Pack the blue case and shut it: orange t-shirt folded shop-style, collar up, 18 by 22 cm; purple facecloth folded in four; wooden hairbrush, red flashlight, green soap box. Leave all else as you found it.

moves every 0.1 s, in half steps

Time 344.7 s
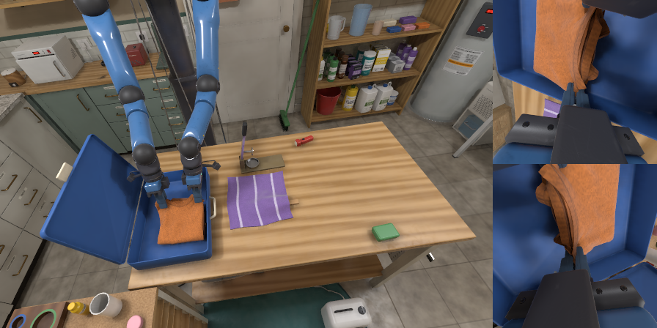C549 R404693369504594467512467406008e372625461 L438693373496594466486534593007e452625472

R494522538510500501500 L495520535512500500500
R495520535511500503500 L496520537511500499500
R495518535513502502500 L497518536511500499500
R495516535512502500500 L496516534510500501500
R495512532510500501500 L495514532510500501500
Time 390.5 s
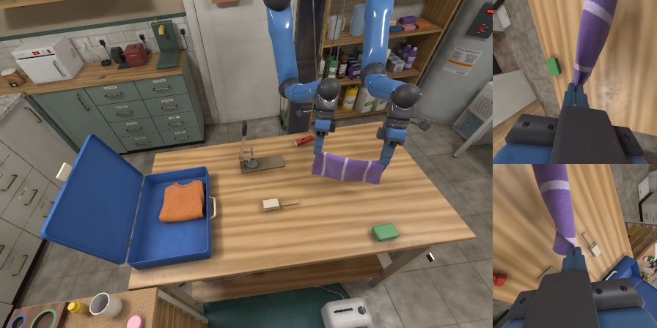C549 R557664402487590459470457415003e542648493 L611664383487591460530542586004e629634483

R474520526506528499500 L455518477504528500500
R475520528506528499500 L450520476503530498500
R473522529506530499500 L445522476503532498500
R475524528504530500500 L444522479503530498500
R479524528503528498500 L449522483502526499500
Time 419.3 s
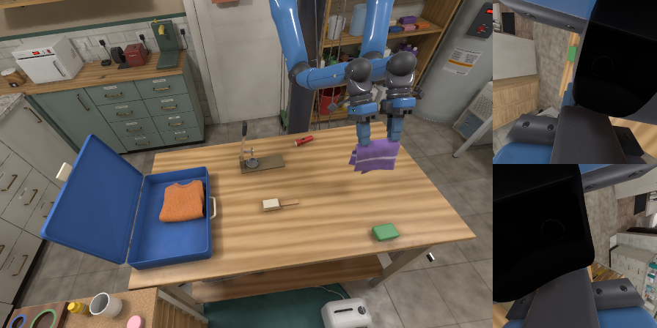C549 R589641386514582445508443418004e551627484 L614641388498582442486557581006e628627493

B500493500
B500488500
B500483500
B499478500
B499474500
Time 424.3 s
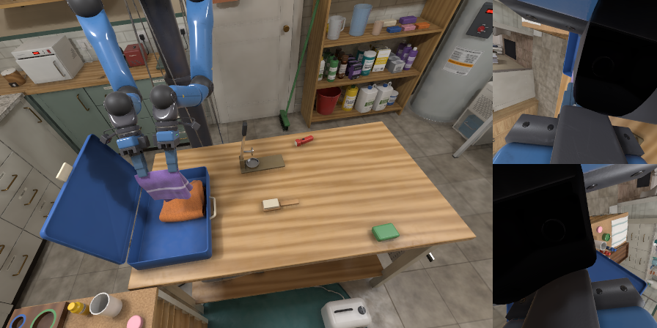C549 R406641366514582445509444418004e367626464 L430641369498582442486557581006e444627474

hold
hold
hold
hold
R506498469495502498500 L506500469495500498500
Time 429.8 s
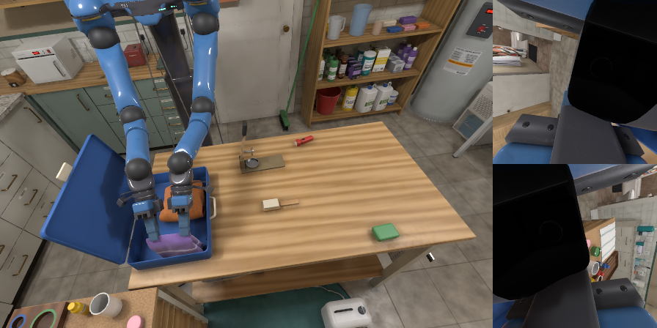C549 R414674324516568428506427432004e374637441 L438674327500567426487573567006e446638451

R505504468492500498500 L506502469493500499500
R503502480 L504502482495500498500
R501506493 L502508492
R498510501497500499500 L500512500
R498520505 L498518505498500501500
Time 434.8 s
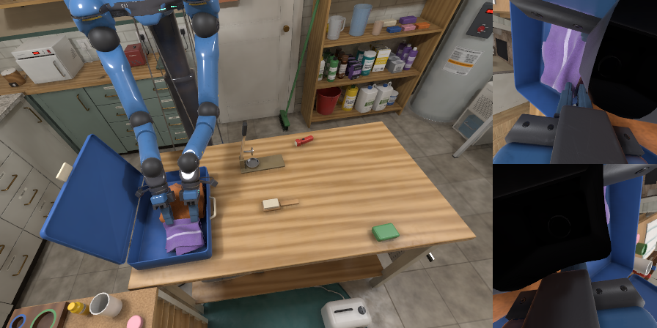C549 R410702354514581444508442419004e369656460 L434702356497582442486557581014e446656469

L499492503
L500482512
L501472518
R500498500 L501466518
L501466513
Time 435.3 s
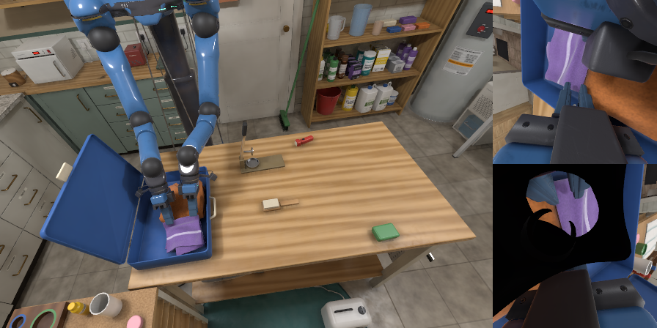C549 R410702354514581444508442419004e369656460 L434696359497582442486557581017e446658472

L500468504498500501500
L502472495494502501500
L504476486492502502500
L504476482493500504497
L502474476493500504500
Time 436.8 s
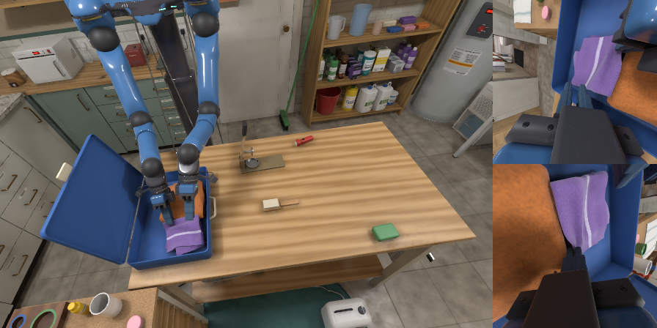C549 R410702354514581443508442419004e369656459 L435683347492575434492566575014e448653465

R500500500496500497500 L492488482495526480500
R498500501496500497500 L493486483494526478500
R500498500496500497500 L491486484494526478500
R500498500496500497500 L491486484495526480500
R500500500496500497500 L493488483495526480500
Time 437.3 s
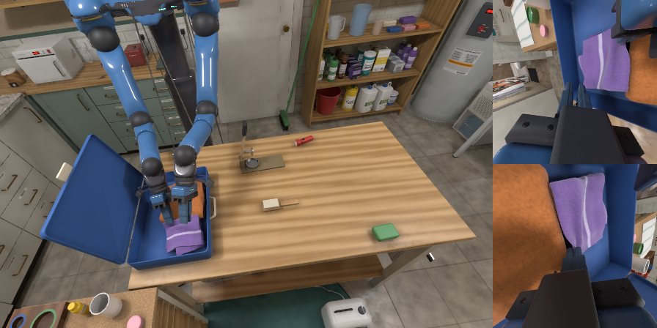C549 R410702354516579440507439421004e368657461 L433679342490573433525567570011e447649461

R500500500496500497500 L493488483494526478500
R500500500496498497500 L492488482494526478503
R500500500498498497500 L491488484495526480497
R498498501498500497500 L491486484495526480500
R500498500495500496500 L493488483495526480493
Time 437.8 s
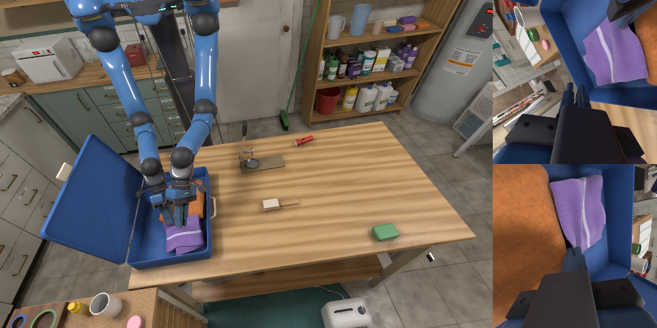C549 R410702354519576438506436423004e367658463 L431676337488572432554562557005e446645456

L493488483494526481500
R500500500496500497500 L493488483494526481500
R500500500496500497500 L493488483495526480500
R498500501495500496500 L493486483494526478500
R500498500495500496500 L491488484494526478500
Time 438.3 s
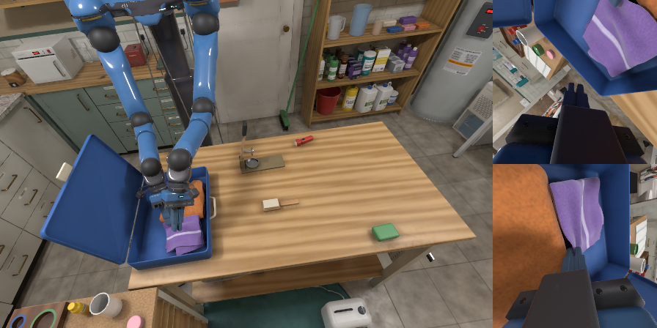C549 R410702354521573436504433426004e365660464 L429673332485571432578551536005e446640452

R500498500496500497500 L491488484495526480504
R500498500495500498500 L491488484495526480504
R501500502495500498500 L493486483495526480495
R501500502496500497500 L493488483495526480500
R500498500495500496500 L493488483495526480500
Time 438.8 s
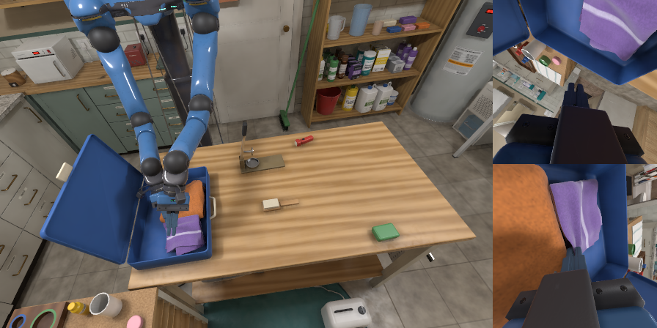C549 R410702353523571433503431428004e365661466 L427670327482572433593535513000e445633447

R500498500495500496500 L491488484495526480500
R500498500496500497500 L492488486494524481500
R500498500 L495492491496514489500
hold
hold
L501500502500500500500
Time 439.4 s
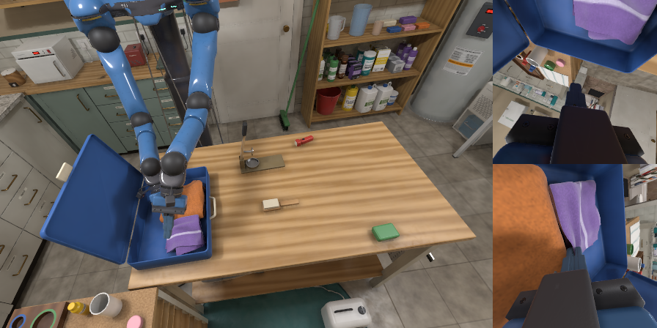C549 R410702353524569432502429429004e364661467 L425668325481572433597524498000e445628444

hold
hold
L500502500
R500498500e498510501 L500508500e500508500
Re498518501 L500514500e500518500
R500498500e498524501 L500520500e500524500
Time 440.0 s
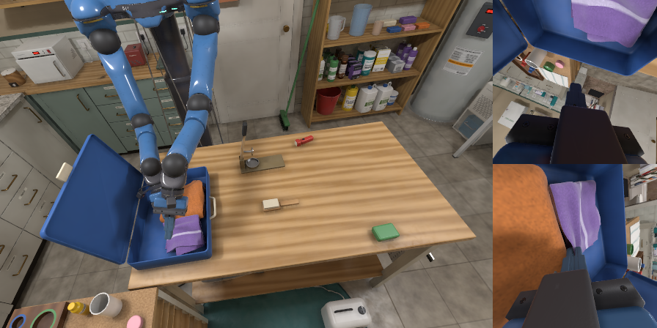C549 R410702354524569432502429429004e364663467 L425671325481572433597524498000e445630444

Re500526500 L500524500e500526500
Re500530500 L498530501e500532500
Re499534498 L499534503e500536500
Re501536497 L501536502e500538500
Re501538497 L500538500e500538500
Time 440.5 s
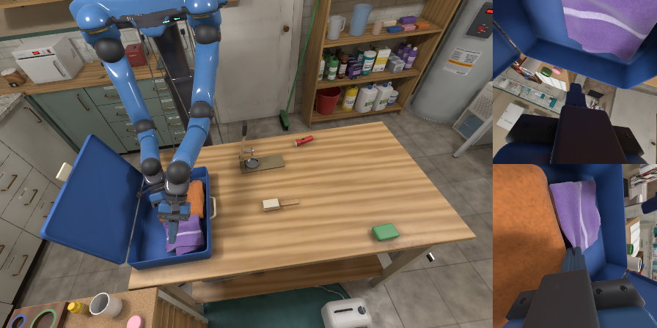C549 R410702354524569432502429429004e364672466 L425680325481572433597524498000e445639444

Re502538495 L500540500e500540500
R500498500e502538495 L500540500e500540500
Re502536495 L500538500e500540500
Re503536494 L500536500e500540500
Re503534494 L500534500e500538500
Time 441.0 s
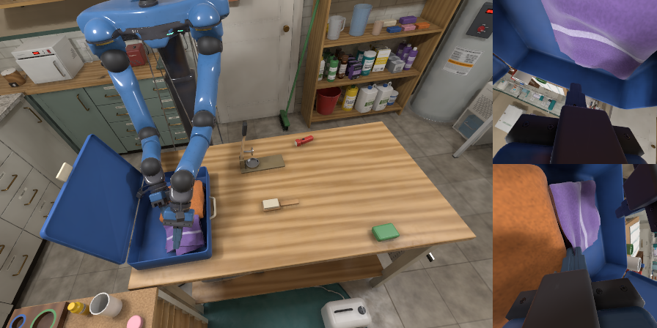C549 R410702354524569432502429429004e365682465 L425692325481572433597524498000e445651444

R500500500e503528494 L500530500e500534500
Re502524495 L501526502e500528500
Re501518497 L499522503e500522500
R500500500e501514497 L498518501e500516500
Re499510498 L500510500e500510500
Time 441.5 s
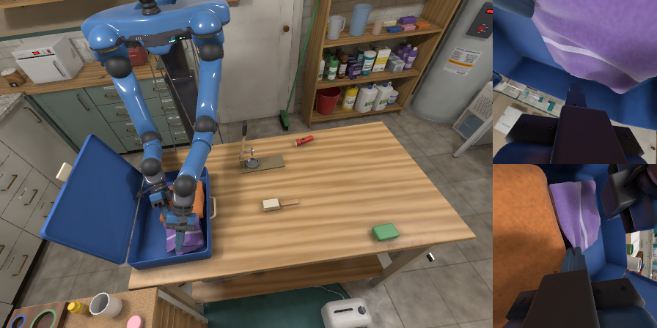C549 R410702353524569432502429429004e366688463 L425698325481572433597524498000e445658444

hold
hold
hold
L498510501
L497518499
L497520499
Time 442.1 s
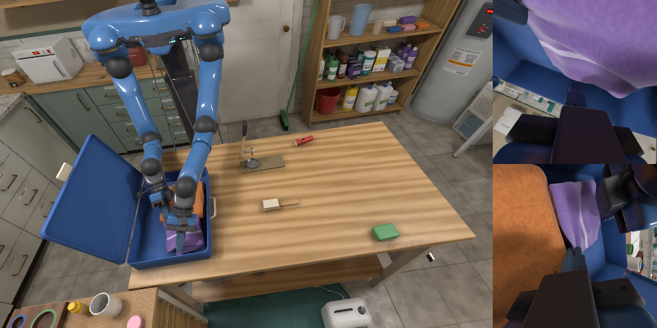C549 R410702354524569432502429429004e366688463 L425700325481572433597524498000e445658444

L497518499
L497518499
L499516498
L499510498
hold
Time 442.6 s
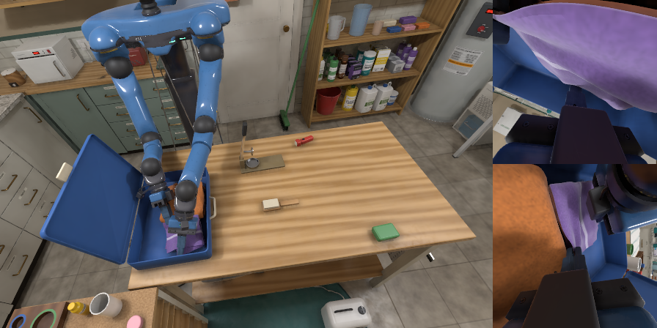C549 R410702354524569432502429429004e366688463 L425704324481572433597524498000e444657443

hold
hold
hold
L500502500
L499502498
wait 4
L500502500
hold
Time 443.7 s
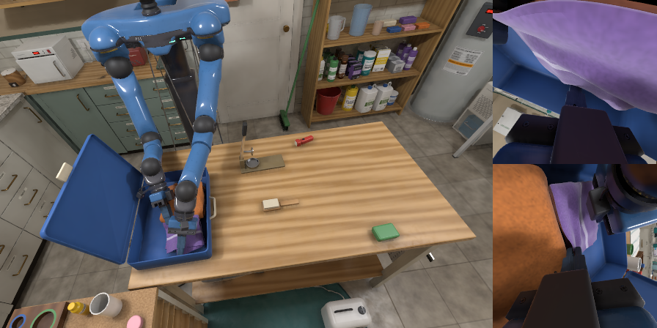C549 R410702354524569432502429429004e366688463 L425705324481572433597524498000e444656443

L500504500
hold
hold
L496504500502500499500
L489504501
L487502501
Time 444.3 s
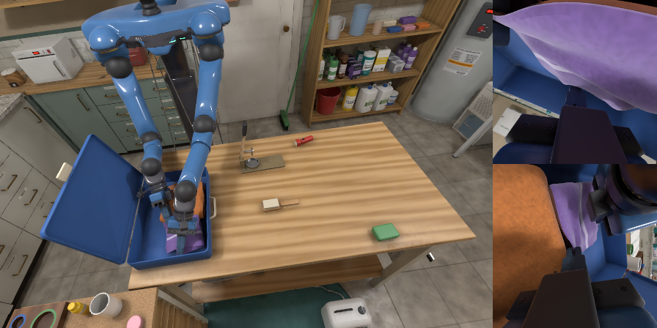C549 R410702354524569432502429429004e366688463 L424705324482572433597524499000e444656443

L485504502
L483504503
L483504503
L485504502
L486504503
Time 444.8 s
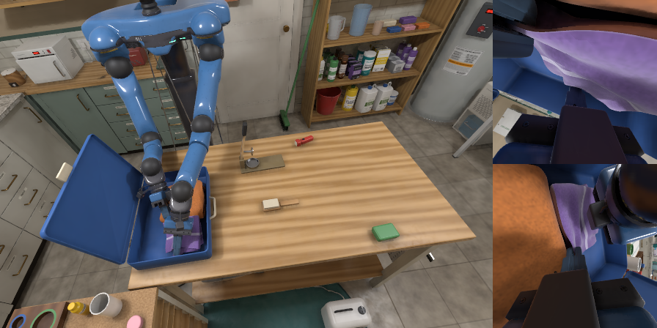C549 R410702354524569432502429429004e366688463 L421705324482572433597523499000e442655442

L486504503
L487504501
L487502501
L486502503
L488502502
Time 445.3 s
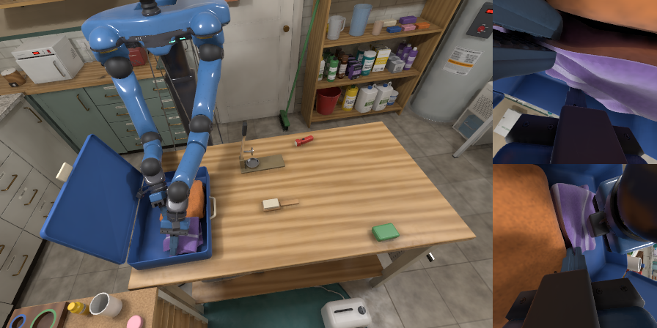C549 R410702353524569432502429429004e366688463 L417705325482572433597524499000e441655443

L489502501
L491500500
L496500500
hold
hold
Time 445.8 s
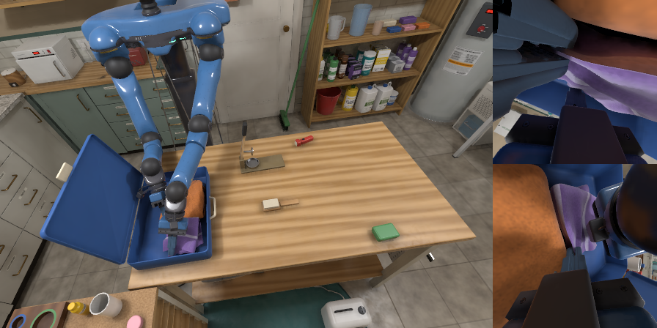C549 R410702354524569432502429429004e366688463 L416706325482572433597523499000e440655442

L502476499
L505454497
L512442500501500497500
L518440508502498495500
L530438517504498491500
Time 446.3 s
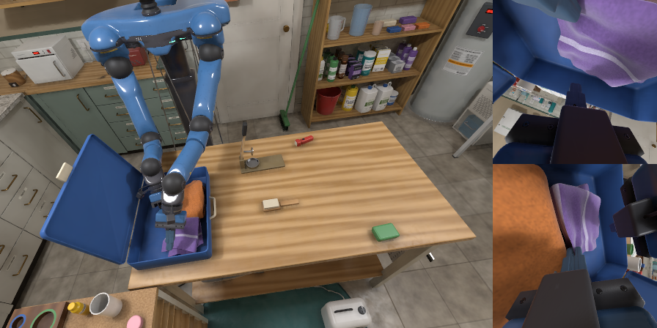C549 R410702353524569432502429429004e366688463 L419693326484573434598521499000e440656443

L544438526504498491500
L555434533504496491500
L558440538506496490500
L539462524
hold
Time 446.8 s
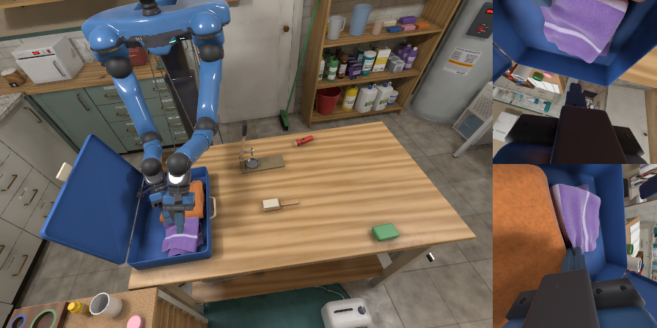C549 R410702354524569432502429429004e366688463 L431679333491576436599514502000e445661446

L500500500
hold
L501500502501498502510
L502502508502488508506
L504506516503476517507
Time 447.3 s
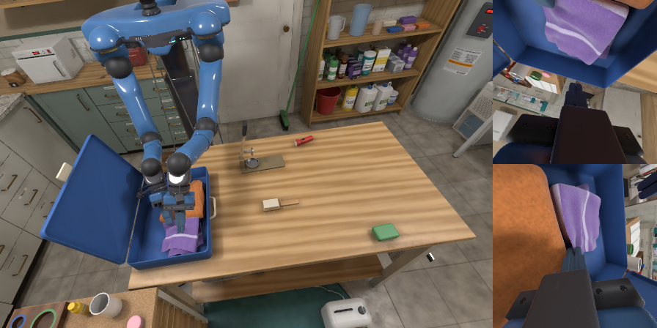C549 R410702353524569432502429429004e366688463 L431679334492577437598518509007e445661446

L502508520504472519500
L502510520504472519500
L502510520505472520506
L504508519505472520505
L504508519505472520500
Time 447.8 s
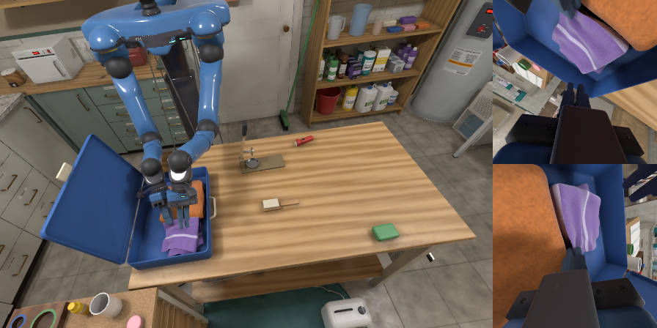C549 R410702353524569432502429429004e366688463 L432682340494578437586535536008e445667449

L504508519505472520500
L504510519504472519500
L502510520504472519504
L502508520505474520500
L504510519505474520500
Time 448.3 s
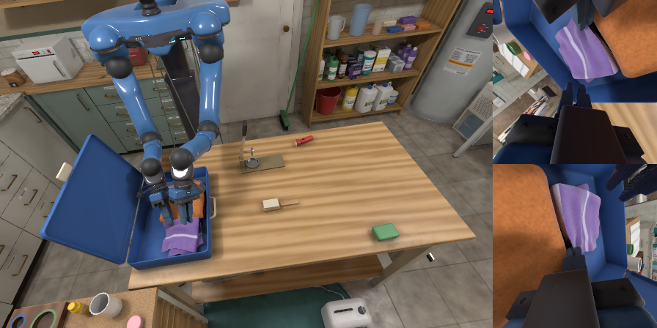C549 R410702353524569432502429429004e366688463 L433684345495579439568547556012e445671453

L504508519505472520500
L502510520505472520504
L502510520504472519500
L504508519504472519500
L504508519505472520500
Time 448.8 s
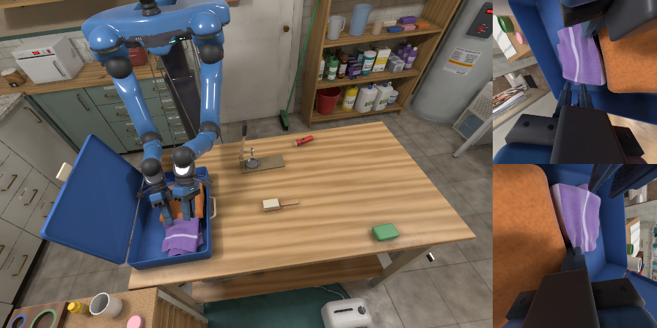C549 R410702353524569432502429429004e366688463 L434687350496581441537556574016e445674456

L504510519505472520504
L502508520505472520500
L502508520505472520500
L502510520505472520500
L504510519505474520504
